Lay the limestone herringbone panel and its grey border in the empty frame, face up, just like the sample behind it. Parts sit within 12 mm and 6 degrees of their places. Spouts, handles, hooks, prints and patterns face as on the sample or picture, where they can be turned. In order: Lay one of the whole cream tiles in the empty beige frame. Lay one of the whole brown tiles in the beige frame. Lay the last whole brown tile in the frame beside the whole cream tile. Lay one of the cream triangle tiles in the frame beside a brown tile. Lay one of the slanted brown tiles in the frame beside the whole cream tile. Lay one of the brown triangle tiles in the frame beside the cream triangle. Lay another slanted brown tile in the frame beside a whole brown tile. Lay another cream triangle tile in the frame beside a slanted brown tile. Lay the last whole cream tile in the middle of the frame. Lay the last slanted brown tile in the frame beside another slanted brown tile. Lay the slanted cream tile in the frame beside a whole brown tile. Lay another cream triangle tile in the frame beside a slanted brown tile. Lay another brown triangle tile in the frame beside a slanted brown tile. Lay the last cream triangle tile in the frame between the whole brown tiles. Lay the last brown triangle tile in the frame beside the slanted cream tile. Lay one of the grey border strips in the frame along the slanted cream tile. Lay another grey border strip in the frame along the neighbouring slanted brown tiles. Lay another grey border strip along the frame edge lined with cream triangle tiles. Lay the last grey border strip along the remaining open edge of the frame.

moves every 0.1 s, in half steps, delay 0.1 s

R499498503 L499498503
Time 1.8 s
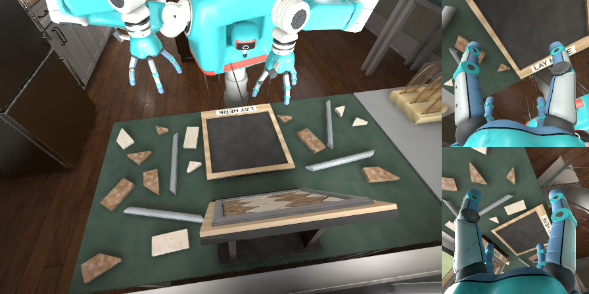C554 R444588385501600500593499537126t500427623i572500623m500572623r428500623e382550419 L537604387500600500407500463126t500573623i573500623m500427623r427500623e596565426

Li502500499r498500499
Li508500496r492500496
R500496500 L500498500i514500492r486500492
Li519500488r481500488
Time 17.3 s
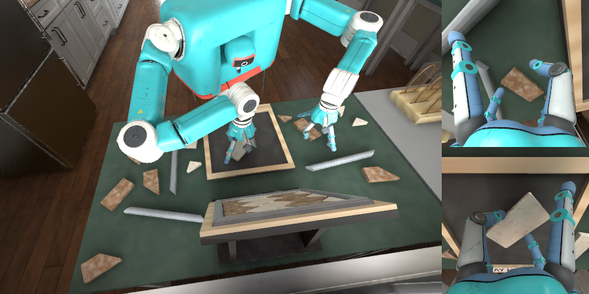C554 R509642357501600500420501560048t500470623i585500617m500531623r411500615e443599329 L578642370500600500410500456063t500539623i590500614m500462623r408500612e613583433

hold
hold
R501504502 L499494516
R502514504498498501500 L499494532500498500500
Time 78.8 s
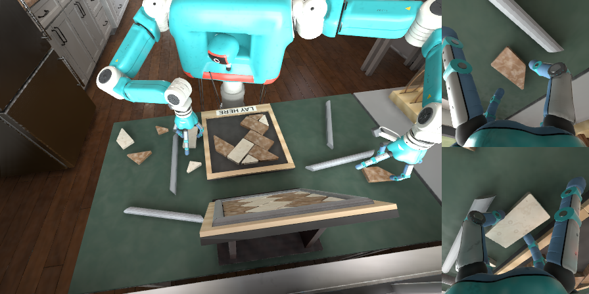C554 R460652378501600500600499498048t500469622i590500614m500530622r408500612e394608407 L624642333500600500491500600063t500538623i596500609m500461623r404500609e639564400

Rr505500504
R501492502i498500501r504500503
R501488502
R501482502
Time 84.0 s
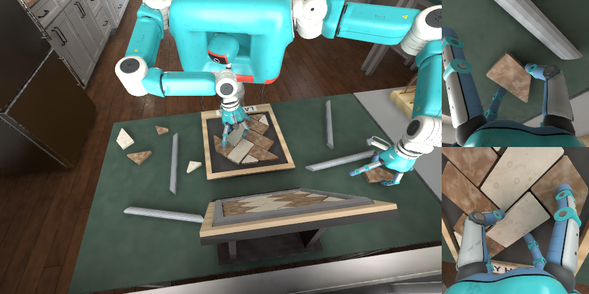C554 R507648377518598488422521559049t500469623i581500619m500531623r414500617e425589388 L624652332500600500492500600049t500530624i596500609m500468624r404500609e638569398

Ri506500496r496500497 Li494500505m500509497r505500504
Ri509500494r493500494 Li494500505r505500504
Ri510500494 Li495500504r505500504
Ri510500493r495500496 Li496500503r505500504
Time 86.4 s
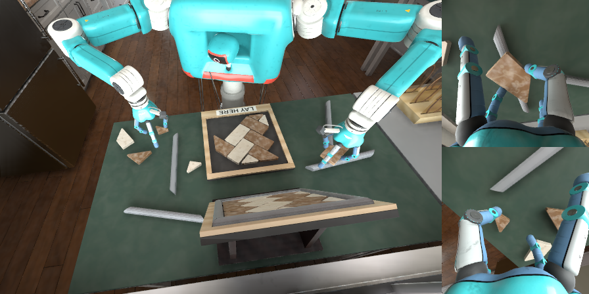C554 R425639376506600502406506465063t500462623i596500609m500538623r404500609e369572420 L583638347496600503428495569048t500529623i582500619m500468623r420500620e636565395

R371512504498452505500 L379488549505434504500
R385508503498456505500e477482552 L379490549502434504500
R409504502496466505500 L376496548500432504500
R436500502497476504500 L376502548501432506500
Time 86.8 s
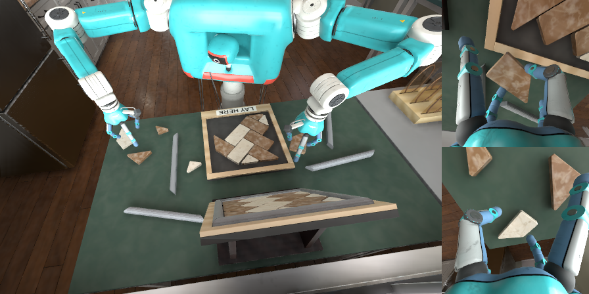C554 R398642376501600501422501437063t500462623i596500609m500538623r404500609e361569435 L556636357492600502404492527048t500529623i582500619m500468623r420500620e628569384

R462498501499486503500 L379506549501434506500
R482498500 L379506549500434504500
R494498501498498501500 L379508549500434504500
L376510548498434505500
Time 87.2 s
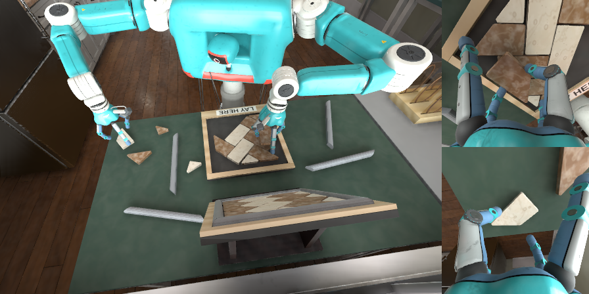C554 R390642376500600500428500430063t500462623i596500609m500538623r404500609e359568439 L532638366489599498402489485048t500529623i582500619m500468623r420500620e610578370

L381510548498436505500
L387508547498438505500
L399504541497446504500
L416502534497456504500
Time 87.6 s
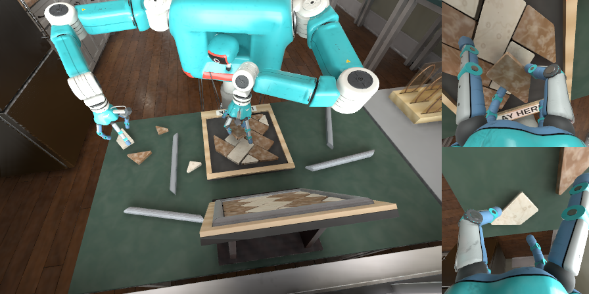C554 R390642376500600499429499430063t500462623i596500609m500538623r404500609e359568439 L503641377488599490423484438048t500529623i582500619m500468623r420500620e582588361

L440500527497466504500
L460498518498476501500
L478496509498488501500
L491496505500496500500
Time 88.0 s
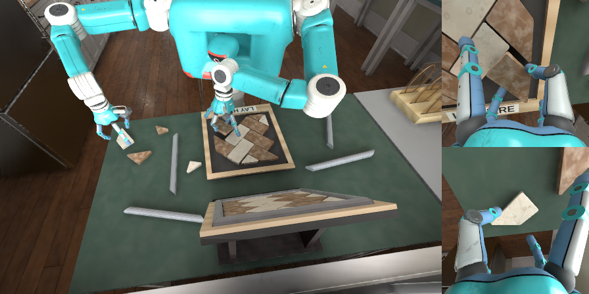C554 R390642376500600499429499430063t500462623i596500609m500538623r404500609e359568439 L491642381490598485440482422048t500529623i582500619m500468623r420500620e564592361

L499496503500498500500
hold
hold
hold
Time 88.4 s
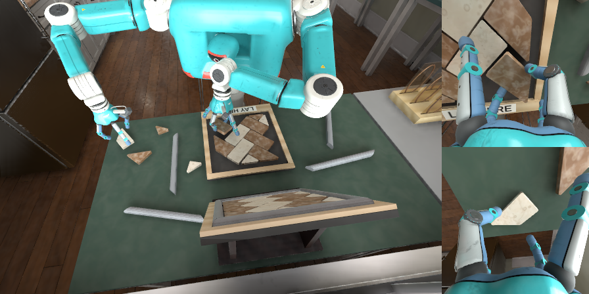C554 R390642376500600499429499430063t500462623i596500609m500538623r404500609e359568439 L490642381490598485441482422048t500529623i582500619m500468623r420500620e562593361

hold
R502508499 L497502499
R502522499502498499500 L495506498
R502532499 L495508498
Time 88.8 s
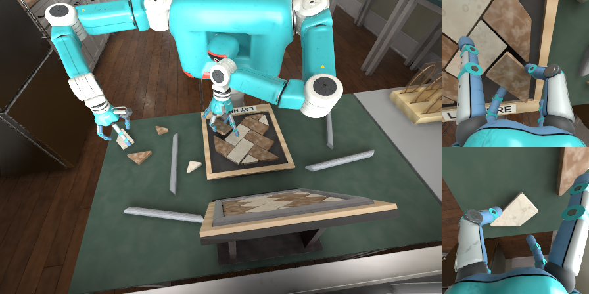C554 R390644376500600499429500430063t500462623i596500609m500538623r404500609e360568439 L490642381490598485441482422048t500529623i582500619m500468623r420500620e562593362

R502536499499498498500 L496508502
R501532502 L499508503
R499522503t500505500m500496500 L500508500
R501510502t500512500m500488500 L500508500
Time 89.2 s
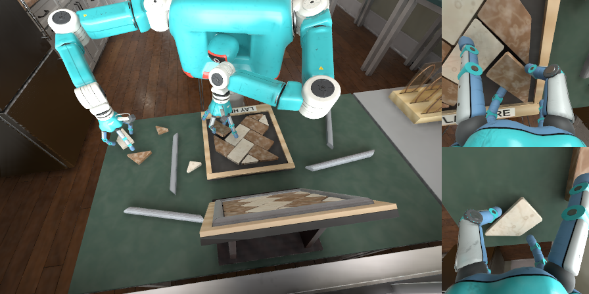C554 R391651376501600500430500429063t500462623i596500609m500538623r404500609e360572437 L489645381490598485441482422048t500529623i582500619m500468623r420500620e561594362

Rt500512500m500488500 L500506500
Rt500502499m500497499 L500504500
Rt500503498i497500502m500494498r503500502 L500504500t500495499m500507498
Rt500504498i495500504m500492497r505500504 L500502500t500498500i501500499m500503500
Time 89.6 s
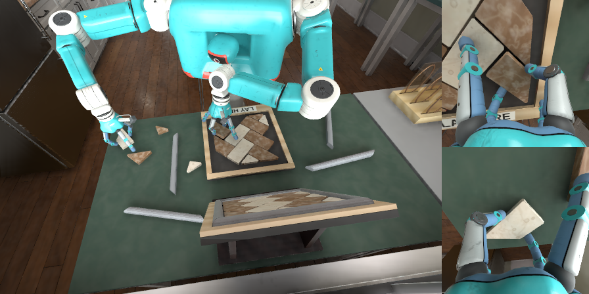C554 R391652376501600500430500429050t500469624i596500609m500532624r404500609e360573437 L489647381490598485441482422048t500529623i582500619m500468623r420500620e562595362

Rt500507498i495500504m500491497r505500504 Lt500501500i501500500m500499500
Ri495500504m500492498r505500504 Lt500502500m500498500
Ri495500504r505500504 Lt500503500m500497500
Ri494500504r505500504 Lt500504500i503500498m500498500r498500499
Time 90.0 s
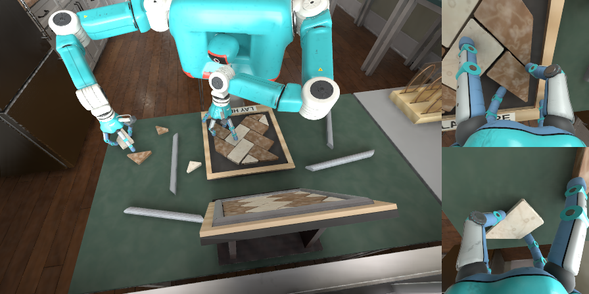C554 R391652376501600500430500429048t500470623i590500613m500531623r409500613e360573437 L489647380490598485441482422051t500531623i582500619m500467623r420500620e562596362

Ri494500504r506500504 Li508500495m500499500r491500495
Ri494500504r506500504 Li508500494r489500493
L501498502m500501500r489500493
Ri495500503r504500502 Lr493500494
